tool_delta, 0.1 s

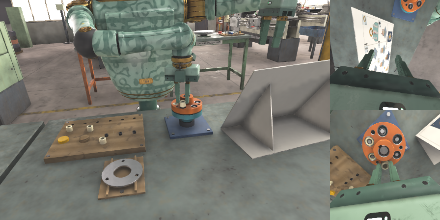R 48 296 708, 0 100 0, 96 0 -26, 21. L 314 111 690, -9 100 -3, -12 2 99, 60. Base. Camera 408, -2 43 90, 100 5 0

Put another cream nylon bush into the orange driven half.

R500500505500500500479 L500500500
